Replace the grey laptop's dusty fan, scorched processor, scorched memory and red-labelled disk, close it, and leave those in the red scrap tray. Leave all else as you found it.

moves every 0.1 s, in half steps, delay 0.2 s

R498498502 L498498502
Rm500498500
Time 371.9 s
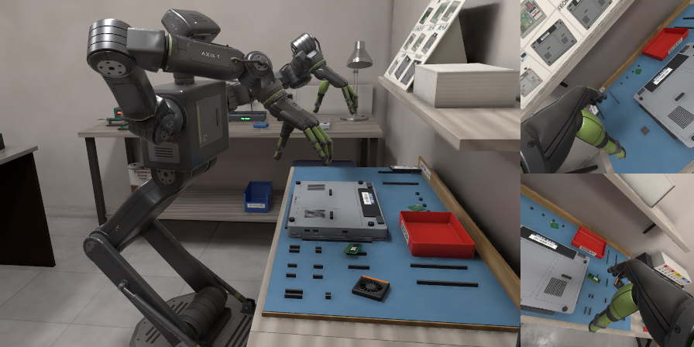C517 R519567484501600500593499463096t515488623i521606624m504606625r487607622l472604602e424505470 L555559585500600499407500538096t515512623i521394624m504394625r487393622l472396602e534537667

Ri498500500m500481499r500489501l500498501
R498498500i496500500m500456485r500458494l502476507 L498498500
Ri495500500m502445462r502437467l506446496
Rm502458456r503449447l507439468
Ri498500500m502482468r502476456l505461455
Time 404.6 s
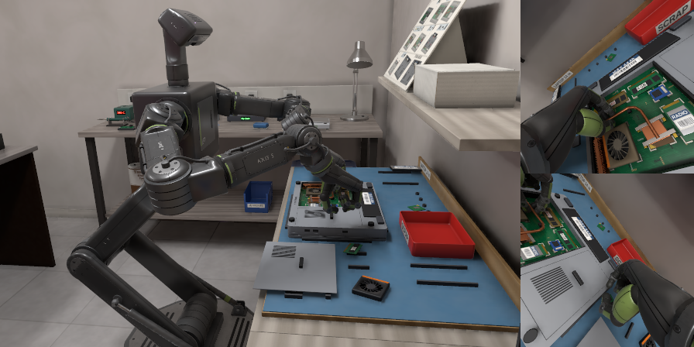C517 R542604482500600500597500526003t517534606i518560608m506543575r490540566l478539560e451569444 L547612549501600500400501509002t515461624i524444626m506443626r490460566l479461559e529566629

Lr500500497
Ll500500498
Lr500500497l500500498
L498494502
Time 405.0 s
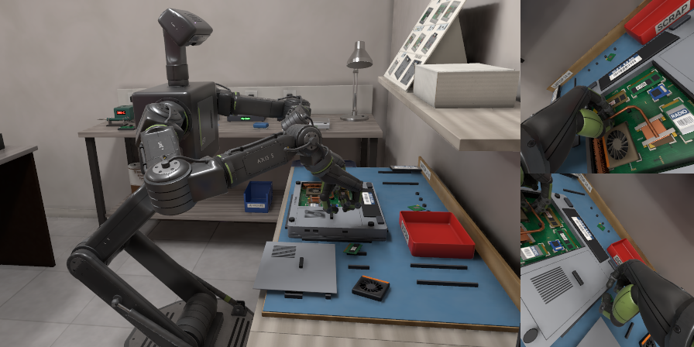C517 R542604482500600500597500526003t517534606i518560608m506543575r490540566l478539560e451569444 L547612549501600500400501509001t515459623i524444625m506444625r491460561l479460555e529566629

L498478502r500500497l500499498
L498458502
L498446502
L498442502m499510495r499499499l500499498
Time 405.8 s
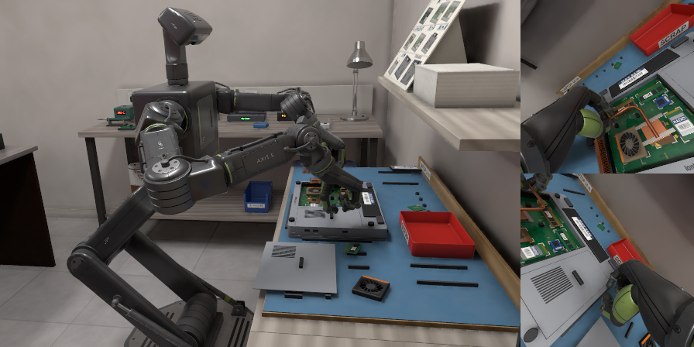C517 R542603482500600500597500526003t517534606i518560608m506543575r490540566l478539560e451568444 L547597550501600500400501510001t515460624i524444625m506444625r490459557l478459551e530559629

R500492502498500498500 L511492593500504498500
L510502608r500498499
L510498612500504498500
L510498610500504498500
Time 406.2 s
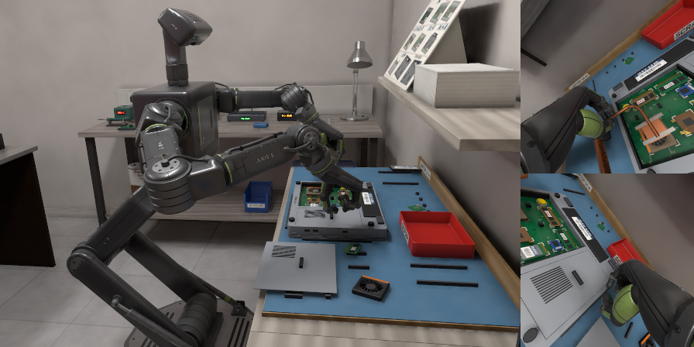C517 R542604482500600500597500526003t517534606i518560608m506543575r490540566l478539560e451568444 L549595566503600500401503512001t516460624i524444625m506444625r490458556l478459551e528556643

L510498610502504500500
L510498610502504500500
L510500608500504498500e429494598
L509504600500504498500
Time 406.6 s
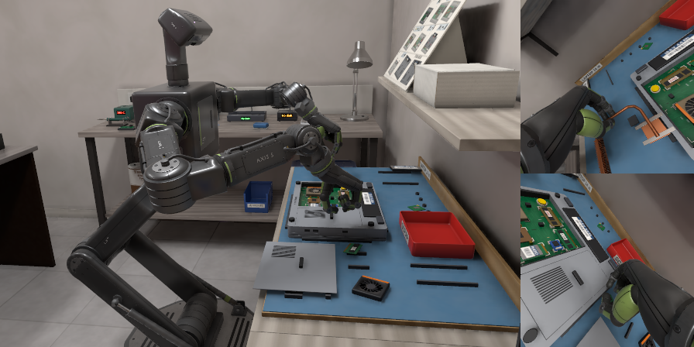C517 R542604482500600500597500526003t517534606i518560608m506543575r490540566l478539560e451568444 L552595593504600500401504515001t516460624i524444625m506444625r490457556l478459551e515558673

L506526580
R498496500 L504550554502502500500
L502556528
L501546508
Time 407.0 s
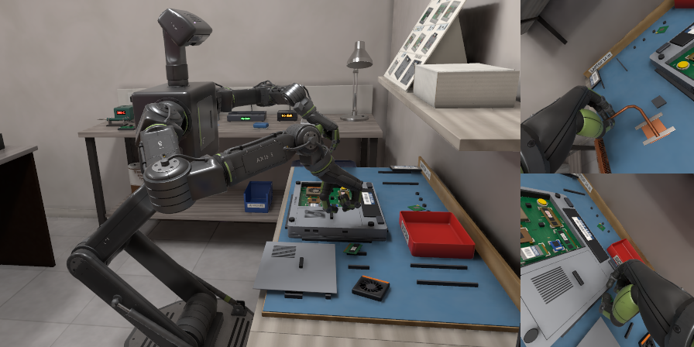C517 R542604482500600499597500526003t517534606i518560608m506543575r490540566l478539560e451568444 L554599610505600500402505517001t516460624i524444625m506444625r490457556l478459551e504558686

L498526500
hold
hold
hold
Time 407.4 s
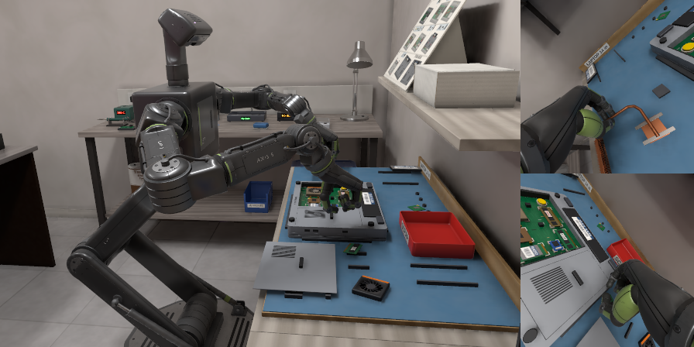C517 R542604482500600500597500526003t517534606i518560608m506543575r490540566l478539560e451568444 L554608612505600500402505518001t516460624i524444625m506444625r490457556l478459551e501562689

hold
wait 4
R502498522500504498500 L498510498500500502500
R508498548500510496500 L498524496502500506500
R514500575499516492500 L498534498505502508500
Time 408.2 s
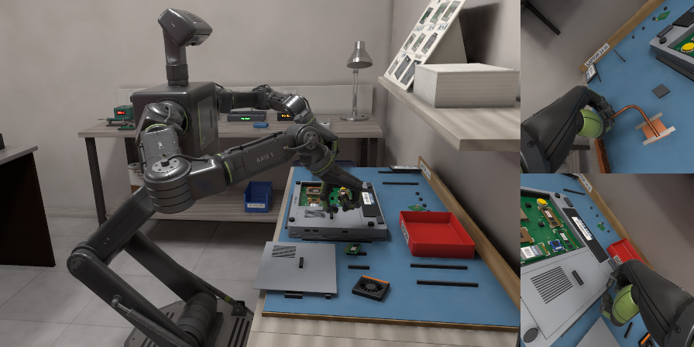C517 R542604482500600499597500526003t517534606i518560608m506543575r490540566l478539560e451568444 L554607612505600500402505518001t516460624i524444625m506444625r490457556l478459551e501562689

R517498595499520490500 L498534498505502508500
R518498605499520490500 L498528498
R518498607499522490500 L498520500
R518498607499522490500
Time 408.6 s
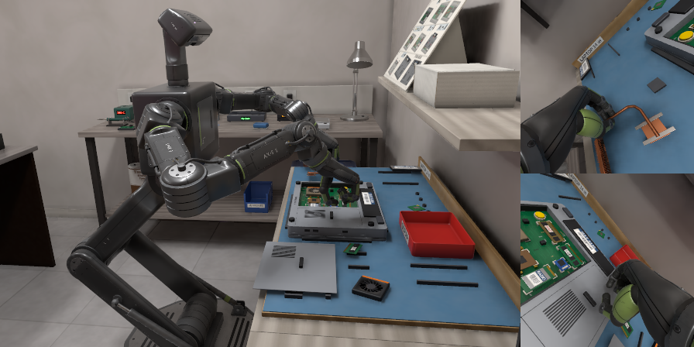C517 R545604497505600499599495515003t517534606i518560608m506543575r490540566l478539560e460572448 L554614611500600503402499519001t516460624i524444625m506444625r490457556l478459551e503564687

R518498605501522490500e583522566
R518498605501522490500
R518500603501522490500
R515512593501518490500
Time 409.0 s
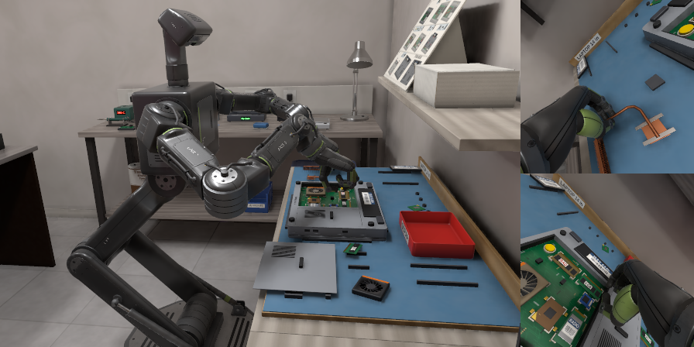C517 R550604521512599498599488499003t517534606i518560608m506543575r490540566l478539560e478578461 L554617611500600503402499518001t516460624i524445625m506444625r490457556l478459551e503565687

R514524575501514492500
R507536544502510496500 L496502500
R501538518
R498524502e498504500
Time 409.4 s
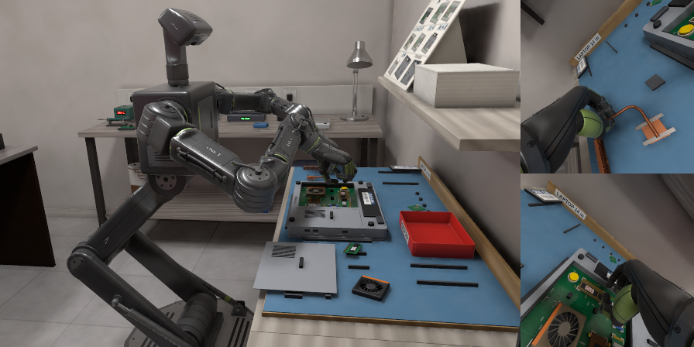C517 R554607541518598496597481485003t517534606i518560608m506543575r490540566l478539560e492584478 L554617611500600503402499519001t516460624i524445625m506444625r490457556l478459551e503565687

Re500498498 Lt502480492m500509496
hold
R498498500
hold
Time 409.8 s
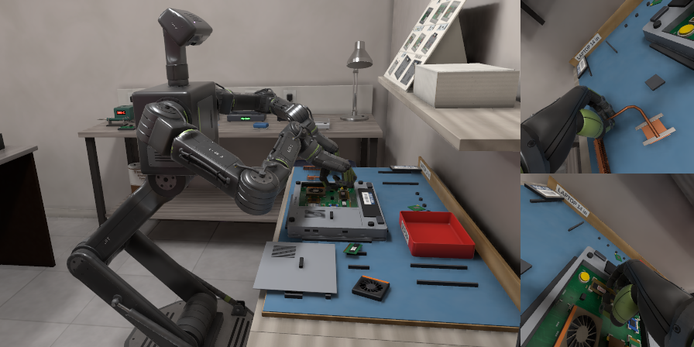C517 R555612543519598496597481483003t517534606i518560608m506543575r490540566l478539560e492586480 L554617611500600503402500518001t515460624i524445625m506444625r490457556l478459551e503565687

hold
R498498496
hold
hold
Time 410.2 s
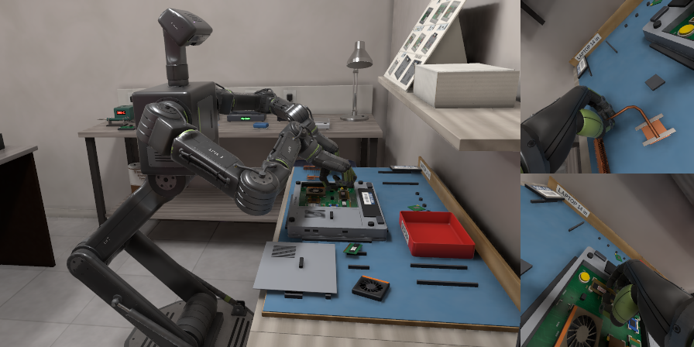C517 R555612543519598497597481483003t517534606i518560608m506543575r490540566l478539560e492586480 L554617611500600503402500518001t515460624i524445625m506444625r490457556l478459551e503565687

R500498498
hold
hold
L498500500
L498498500t501485494i498508498m500507497
